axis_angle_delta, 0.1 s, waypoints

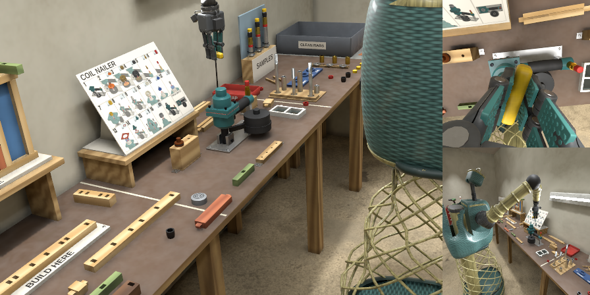R 745 -229 340, 0 0 -100, -53 -85 0, 17. Base. Camera 13 1521 845, 35 -84 -42, -93 -35 -9

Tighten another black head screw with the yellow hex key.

position: -0.3 0.5 2.7; rotation: 0.00 0.00 1.00 33.0; gripper: 0.0
base: 0.0 0.0 -0.1
